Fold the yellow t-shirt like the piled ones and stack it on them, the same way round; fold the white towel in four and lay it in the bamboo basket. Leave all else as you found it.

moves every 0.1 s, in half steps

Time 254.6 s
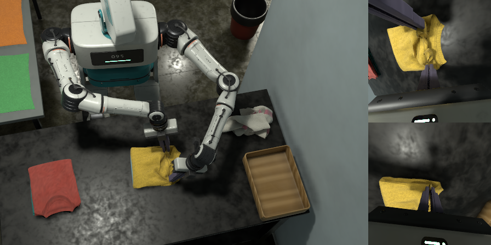C564 R521964438518596481598484513006e435883453 L527964406459591495591541512003e577899481

hold
hold
R502498501501500503509 L500498500500498500510
R502496501501500503519 L502496501500498500520
R504496501501500498500 L504494501
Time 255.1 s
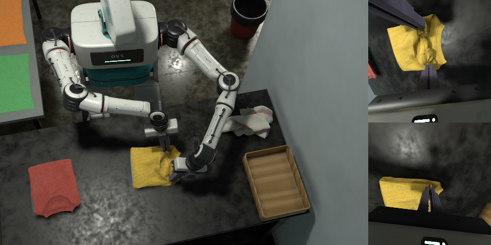C564 R521963438517597482598485513006e436883453 L527964406460591495591541512003e577899481

R504496500501500496525 L504494501500500500526
R509496499501500496500 L508496501501500498500
R515498501500500494500 L515496501
R520498503500500494500 L518498503501500496500
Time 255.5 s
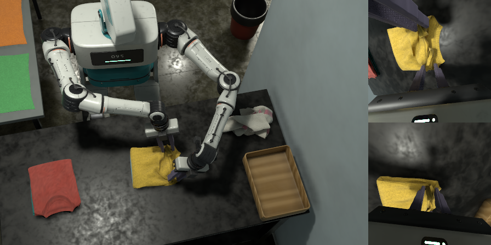C564 R523963438521596482597481513031e435884453 L529962406461592495591540512029e578898481

R522498504501500492500 L520500503500500494500
R524500505502500490500 L522500504
R523500502502500490500 L525500503501500496500e503490503
R523496502501500492500 L526496503501500496500
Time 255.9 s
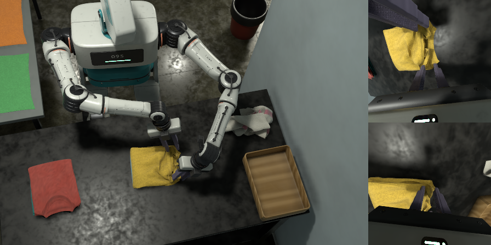C564 R528962439527595483596475513031e436885453 L534962407464593495592536513029e579897482

R522490504501500492503 L525490503500500496503
R518478504500500494500 L524482505500500494500
R511466504500500494507 L520470503502500494510
R497454507501500498500 L518458503501500496500
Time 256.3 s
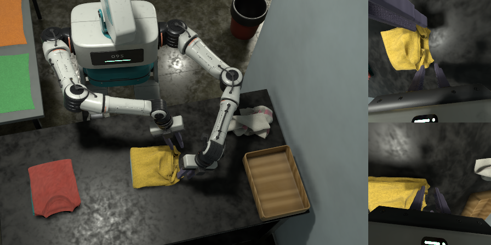C564 R532959439531593483595470513031e436884453 L538959408467594496593533513032e580894483

R481446510500500504514 L515446501500500496513
R461444513500500506500 L509438505500500494500
R442450513499500508500e460454500 L504438508501500492510e492462499
R437466509 L504460508503500493500
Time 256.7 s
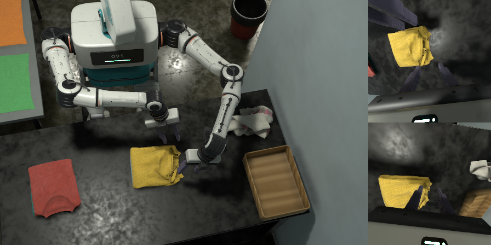C564 R524946442528594483596474513045e430875453 L541945408472596496595529513062e579888484

R437486504505498504505 L504486508502500494510
R428496499507498503500 L506498507501500496500
R419496500506498502500 L505498508500500496511
R410496501506498502500 L505498510500500496500
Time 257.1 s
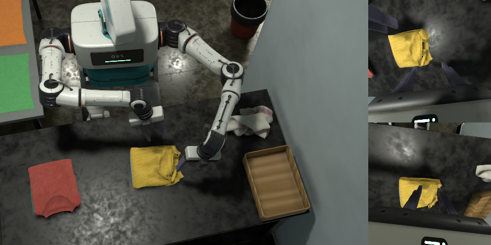C564 R508944442527595486596475513050e415873451 L542943410475597497596525513083e579886485

R404498500506498502505 L504498512502500494510
R400502499506500502500 L504498512502500494500
R399504501505500504500e405500509 L504496512501500496510
R399504501505498504500e409504515 L504498512501500496500
